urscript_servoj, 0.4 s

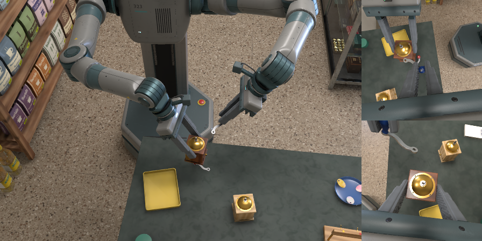R joints 95 0 -79 61 97 -73 -16, 718 193 175, 12 49 -87, 97 -22 1, 65. L joints -54 136 59 74 143 -82 -72, 665 285 263, -3 -50 -87, -100 6 0, 15. Torso joints 589. Camera 1393 226 1201, -60 -6 -80, -6 100 -3
servoj([1.6623, 0.0002, -1.3720, 1.0661, 1.6879, -1.2788, -0.2789]) # right
rq_move(126) # right
servoj([-0.9495, 2.3735, 1.0296, 1.2853, 2.4963, -1.4367, -1.2487]) # left
rq_move(225) # left
set_torso([0.589])

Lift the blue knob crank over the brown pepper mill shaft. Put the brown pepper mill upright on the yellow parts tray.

servoj([1.6608, 0.0059, -1.3410, 1.0562, 1.7272, -1.3244, -0.3919]) # right
rq_move(146) # right
servoj([-0.9691, 2.4476, 1.0573, 1.2979, 2.5203, -1.4161, -1.2458]) # left
rq_move(255) # left
